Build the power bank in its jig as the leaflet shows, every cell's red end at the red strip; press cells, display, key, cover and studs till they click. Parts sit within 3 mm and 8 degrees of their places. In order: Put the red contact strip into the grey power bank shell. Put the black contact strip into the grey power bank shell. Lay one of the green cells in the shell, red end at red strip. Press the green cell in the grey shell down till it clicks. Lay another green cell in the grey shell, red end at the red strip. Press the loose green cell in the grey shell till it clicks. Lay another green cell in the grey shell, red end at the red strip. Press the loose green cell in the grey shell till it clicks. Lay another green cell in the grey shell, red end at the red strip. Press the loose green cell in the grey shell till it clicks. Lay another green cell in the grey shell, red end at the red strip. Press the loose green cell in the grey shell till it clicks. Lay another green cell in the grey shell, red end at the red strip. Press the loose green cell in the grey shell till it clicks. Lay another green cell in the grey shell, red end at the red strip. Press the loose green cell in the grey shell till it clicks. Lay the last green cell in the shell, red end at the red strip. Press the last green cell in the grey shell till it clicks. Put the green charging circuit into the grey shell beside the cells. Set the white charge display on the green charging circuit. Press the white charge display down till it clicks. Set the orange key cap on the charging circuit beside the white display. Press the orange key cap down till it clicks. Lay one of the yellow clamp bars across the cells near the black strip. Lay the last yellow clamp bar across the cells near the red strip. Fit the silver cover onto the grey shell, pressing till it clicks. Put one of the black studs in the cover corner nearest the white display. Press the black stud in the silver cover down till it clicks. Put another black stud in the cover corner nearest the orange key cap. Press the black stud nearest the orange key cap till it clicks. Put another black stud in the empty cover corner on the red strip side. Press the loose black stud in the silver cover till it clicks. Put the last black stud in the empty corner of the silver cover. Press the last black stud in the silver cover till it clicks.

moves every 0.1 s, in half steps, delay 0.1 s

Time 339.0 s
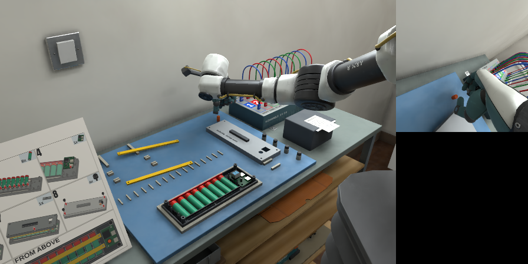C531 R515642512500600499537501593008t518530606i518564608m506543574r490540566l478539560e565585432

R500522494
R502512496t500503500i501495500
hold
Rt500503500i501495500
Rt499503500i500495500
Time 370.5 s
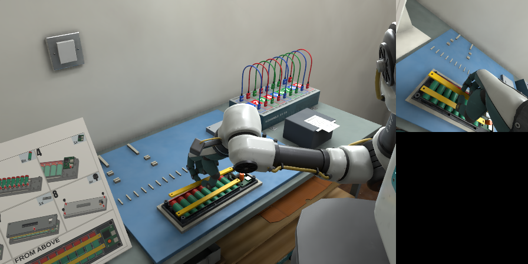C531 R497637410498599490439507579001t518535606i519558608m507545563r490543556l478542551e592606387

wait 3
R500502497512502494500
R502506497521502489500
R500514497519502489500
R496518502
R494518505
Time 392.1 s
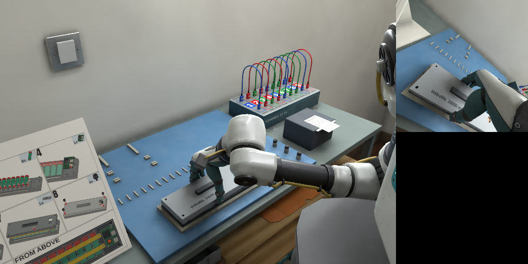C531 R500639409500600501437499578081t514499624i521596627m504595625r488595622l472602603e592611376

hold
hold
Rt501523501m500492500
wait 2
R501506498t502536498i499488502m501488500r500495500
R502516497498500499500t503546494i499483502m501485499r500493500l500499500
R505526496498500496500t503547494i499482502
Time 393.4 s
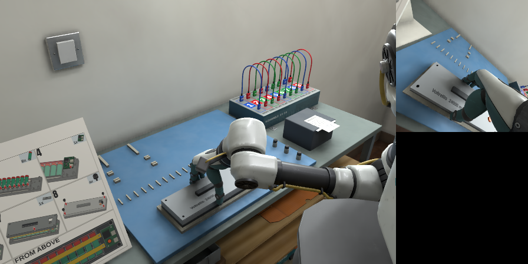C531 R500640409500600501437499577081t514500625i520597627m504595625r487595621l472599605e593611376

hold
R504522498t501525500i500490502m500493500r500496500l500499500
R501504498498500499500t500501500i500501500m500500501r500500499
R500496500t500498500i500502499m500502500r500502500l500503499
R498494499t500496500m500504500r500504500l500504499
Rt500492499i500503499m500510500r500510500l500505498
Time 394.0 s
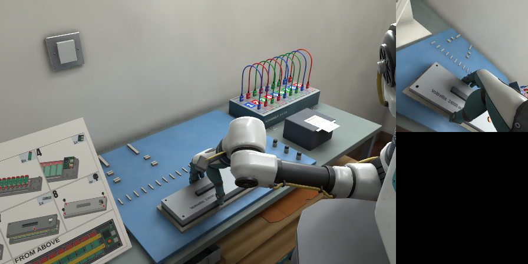C531 R500640410500600501437499577086t515496624i520597627m504597625r487597621l472601604e593610377

Rt500492498i501508498r500509500
Rt501495499i501510497m500505500
hold
Ri500503499
R498498499
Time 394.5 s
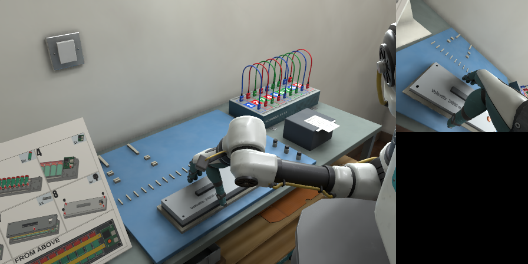C531 R500640409500600501437500578096t515488623i521605624m503606625r487606621l472604602e593610377

hold
hold
Ri500499500
hold
hold
Ri500501500
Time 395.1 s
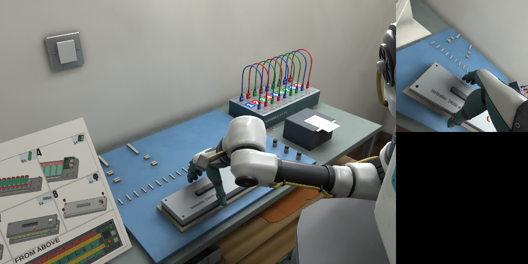C531 R500640409500600501437500577096t515488623i521604624m503606625r487606621l472604602e593610377

hold
R498496499
R500488497
R498476496
R498458496
R497444498
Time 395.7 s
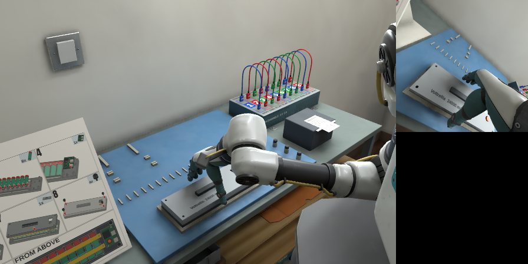C531 R500637409500600501437500578096t515488623i521605624m503606625r487606621l472604602e593609379

R498456499
hold
hold
hold
B498500496
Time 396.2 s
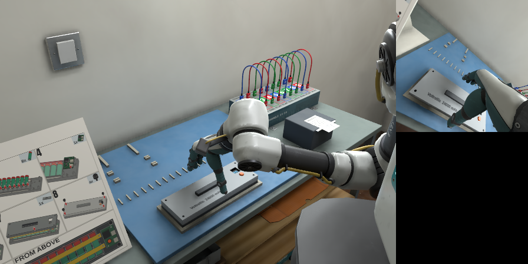C531 R500631409500600501437500577096t515488623i521605624m503606625r487606621l472604602e592608383

B491501484
B482502467
R505496496502500501500 B473504451
B467505440
B464505435
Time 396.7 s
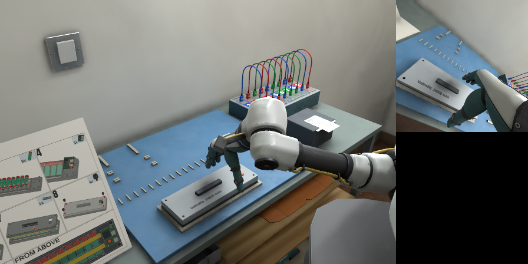C531 R520631413501600501446500584096t515488623i521605624m503606625r487606621l472604602e613608374

B464505435
B468505441
R492498499 B474504452
B482502467
B492501485
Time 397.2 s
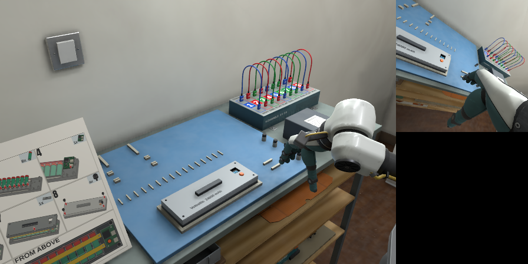C531 R561630411500600501465499594096t515488623i521605624m503606625r487606621l472604602e639609356

hold
hold
hold
hold
hold
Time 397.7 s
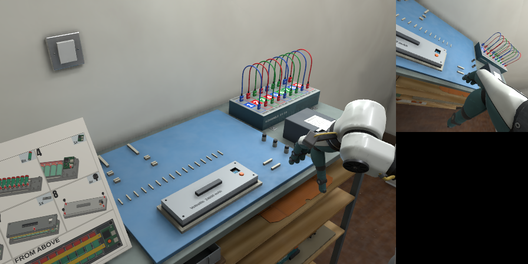C531 R562631412500600501466499594096t515488623i521605624m503606625r487606621l472604602e640608356

hold
hold
hold
R490498511501494496500t500506501i500497501m501496500r500495500l500498501
R486498525502488492500t500516501i500488501m501488500r500487500l500492504
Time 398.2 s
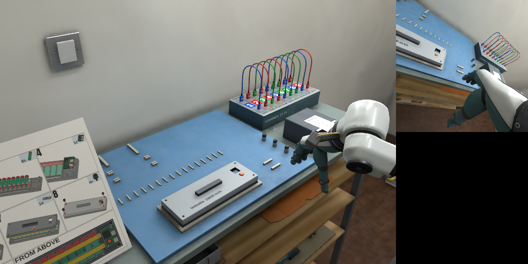C531 R563631412501600501465499594096t515490624i521604625m504605625r487605621l472603603e640608356

R481498540502480488500m500488500r500487500
R480498550502476486500t500512500i500490500m500488500r500487500
R478496554500474485500t500512500i500490500m500488500r500487500l501492503
R478498554500474487500t500514500i500489500m500488500r500487500l501480503
R478498554497474489500t500513500i500490500m500488500r500488500
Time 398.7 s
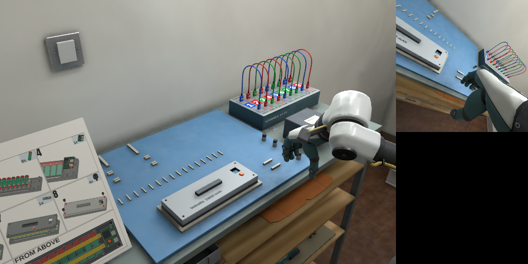C531 R559631424512599503448503585056t515513625i521585626m504584625r487582621l472587609e636604369

R480498555495472488500t500510500i500489500m500488500r500488500l500488500
R482498555493472489500t500509500i500488500m500488500r500488500l500489500
R484498556492472491500t500509500i500487500m500488500r500490500l500494500
R484498556490470493500t500504499i500496499m500498499r500496500l500496500
R484496556489470494500t502522493i500487496m500494498r500497500l500497500
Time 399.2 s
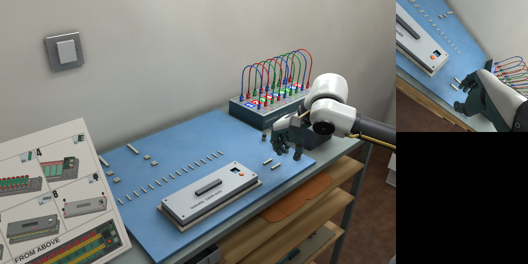C531 R555631438520598501429514570025t515527624i521568626m504567625r487566621l473570609e630598382

R488496557488470498500t500507499i500494499m500498500
R490494556489470503500t502521492i500486496m500492498
R492492552490468505500t499490503i500503502m500500501
R492492550491468508500
R497492547493470510500
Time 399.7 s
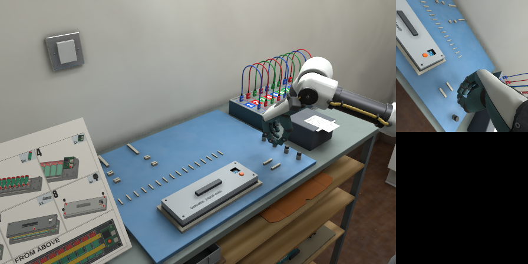C531 R553631451520598497415519549008t516538622i521560624m504563624r487564621l472567609e624591392

R498494546494470513500
R503496543496470513500
R504498541499470516500
R509502539503472518500
R511504537505474516500
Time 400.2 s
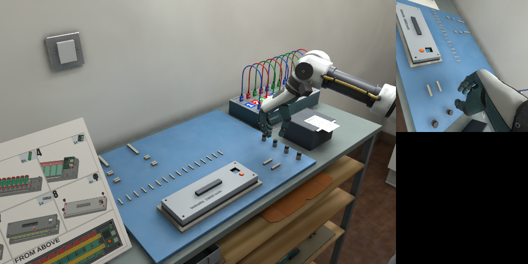C531 R552631462509599496404510525020t515529624i521564625m504564625r487564621l472567609e621584398

R512506529506478514500
R506502519505484512500
R504500508
hold
hold
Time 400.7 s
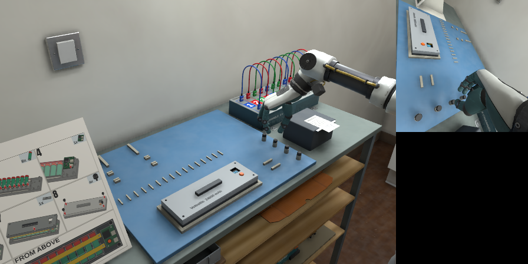C531 R554632468500600500401500511020t515529624i521564625m504564625r487564621l472567609e620582400

hold
hold
hold
R504496495
hold
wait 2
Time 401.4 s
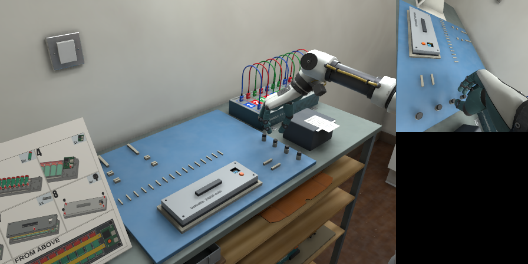C531 R554632468500600500401500511020t515529624i521564625m504564625r487564621l472567609e620582400

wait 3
R507506498
R511516497
R511524497
R505524497
R501526496
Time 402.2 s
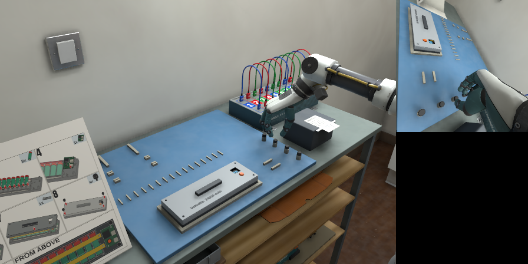C531 R556637468500600500401500511020t515529624i521564625m504564625r487564621l472567609e620583399

R499524497
R499520497
R499512497t500505500i500495500m500495500r500496500l500494500
hold
R501498496t500505500i500494500m500495500r500495500l500494500
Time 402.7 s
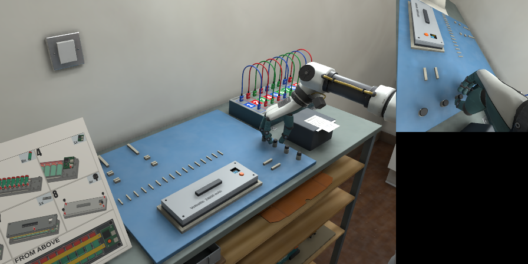C531 R556642468500600500401500511013t515533624i521560626m504561625r487561621l472563609e618585398

Rt500504500i500494500m500495500r500495500l500494500
Rt500503500i500494500m500495500r500495500l500494500
Rt500499500i500494500m500499500r500495500l500494500
Rt500503499i500498499m500499499r500494500
Rt500508498i500498498m500498499
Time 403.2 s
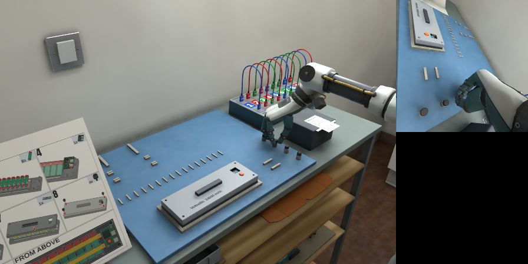C531 R556642468500600500401500511006t515534624i521553626m504558626r487554622l472554610e618585398

Rm500498499
Rt500506499m500497499r500498500l500498500
Rt500504499i500498500
hold
Rm500496498
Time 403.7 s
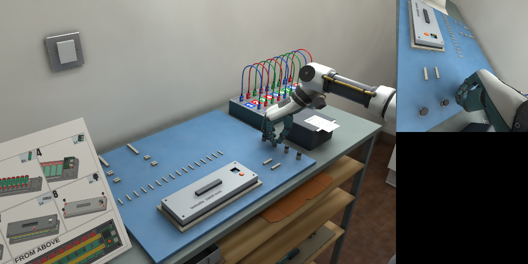C531 R556642468500600500401500511004t516537624i521553625m504558626r487550622l472552610e618585398

hold
R501492498t500505498i500498499m501495498r500499500l501499500
R499486497
R499476497
R501468496
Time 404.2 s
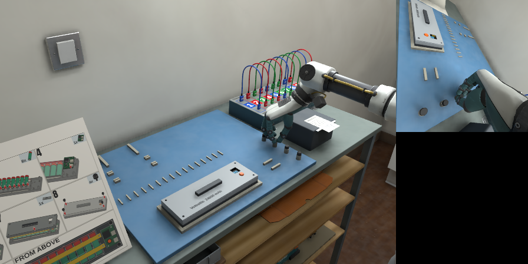C531 R556640468500600500401500511003t516537624i521552625m504558626r487549622l473551610e619584398

R494460492500496500500
R485454482500490500500
R465448466500478500500
R448448447500466500500
R433456434500456500500
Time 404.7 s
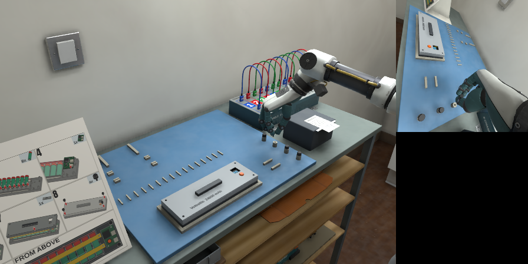C531 R550629463500600500400500498003t516537624i521552625m504557626r487549622l473551610e619583400

R427466428500452500500
R423478427500450500500
R423490427500448500500
R423504427500448500500
R427516428500450500500
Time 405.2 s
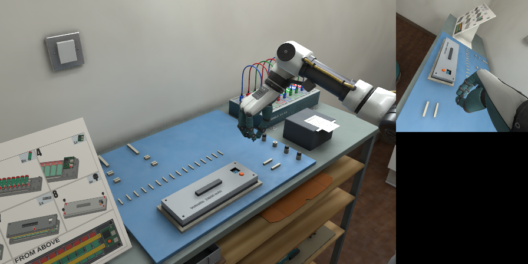C531 R532626445500600500410500457003t516537624i521552625m504557626r487549622l473551610e600588396

R436526437500458500500
R458530455500470500500
R477526474500484500500
hold
hold
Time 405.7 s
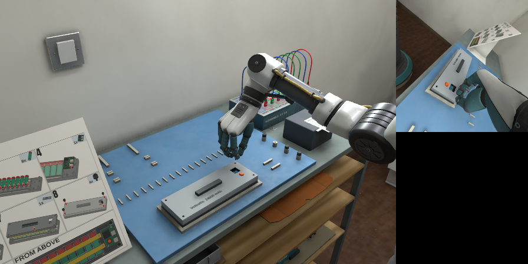C531 R522632436500600500422500437003t516537624i521552625m504557626r487549622l473551610e587591391

R501496498500500500500
hold
hold
R501496496
hold
hold
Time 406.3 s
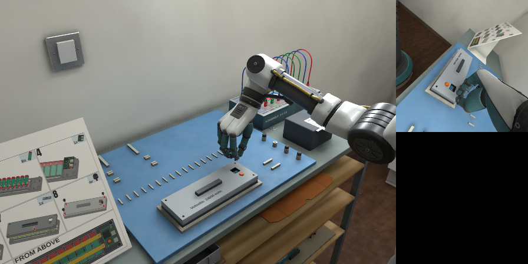C531 R522632436500600500422500437003t516537624i521552625m504557626r487549622l473551610e587591391

hold
R503502499
R504508499
R503510499
R503508497
R503504499
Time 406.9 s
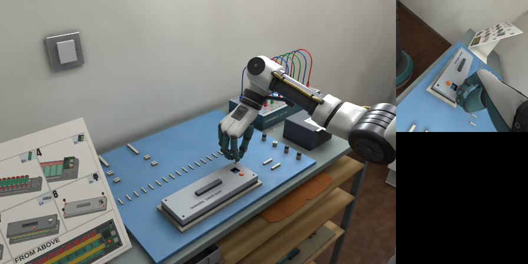C531 R522634436500600500422500437003t516537624i521552625m504557626r487549622l473551610e587591391

hold
Rt499507498m500494498
R498500499t499508498
R497500497
R497500495m500494497
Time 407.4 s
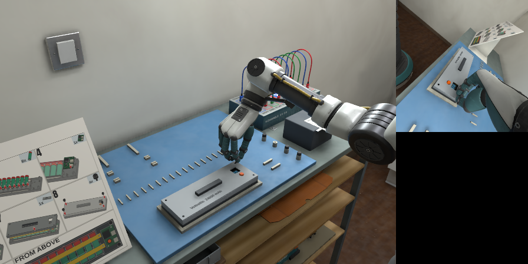C531 R522635436500600500422500437002t516537624i521552625m504557626r487549622l473551610e586590391

R500500494
R502500492m501493497
R504500493
R505500497
R503502499
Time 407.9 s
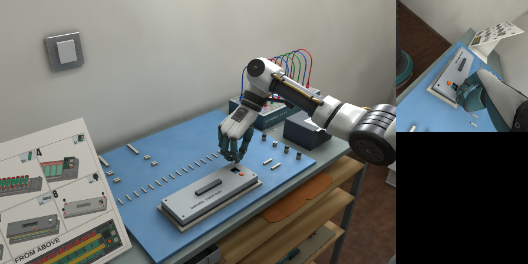C531 R522635436500600500422500437002t516537624i521552625m504557626r487549622l473551610e587591391

R501504498
R501506498
R501508498
hold
hold
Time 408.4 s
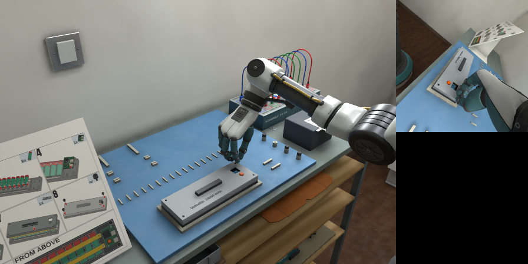C531 R522635436500600500422500437002t516537624i521552625m504557625r487549622l473551610e587591391

hold
R501496496
R503488497
R503482497
R501480498
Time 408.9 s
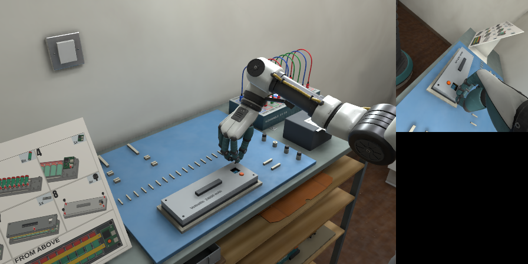C531 R522634436500600500422500437002t516537624i521552625m504557626r487549622l473551610e587591391

R499484496
hold
R501494496
hold
hold
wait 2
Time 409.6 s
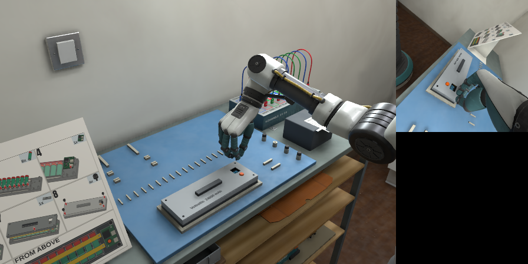C531 R522632436500600500422500437002t516537624i521552625m504557626r487549622l473551610e587591392

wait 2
R501502498
R501510498
R501512498
R501510498
R503504499
R503500499
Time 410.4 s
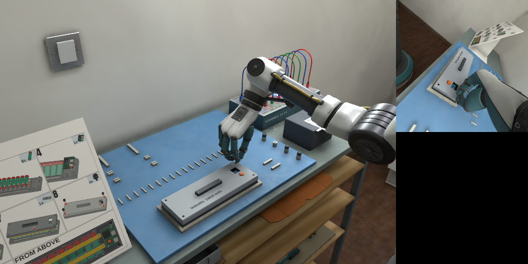C531 R522635436500600500422500437002t516537624i521552625m504557626r487549622l473551610e587591391

R502500501
R500500500
R498500499
R497500497
R497500495
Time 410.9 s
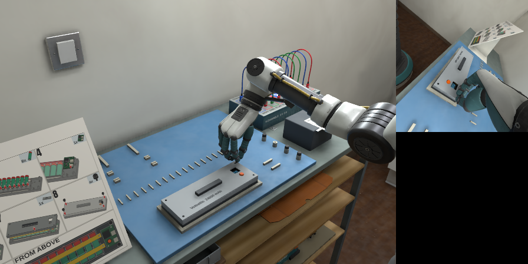C531 R522635437500600500422500437002t516537624i521552625m504557626r487549622l473551610e586590392

R498500493
R499502491
R499502491t498508497
R501500492
R504500493
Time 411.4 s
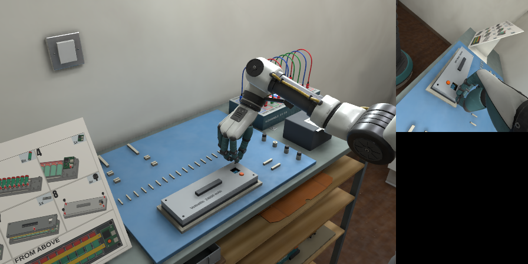C531 R522635436500600500422500437002t516537624i521552625m504557626r487549622l473551610e586591391

hold
R506500496
R505500497
R504500499
R502502501
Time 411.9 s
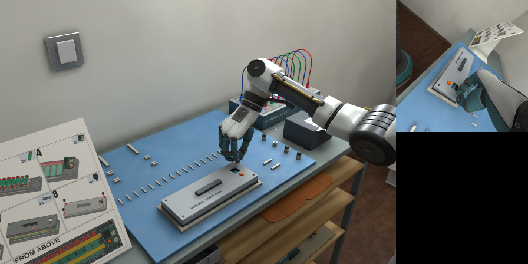C531 R522635436500600500422500437002t515537624i521552625m504557626r487549622l473551610e587591391

R498504499
R499506497
hold
R501506496
hold
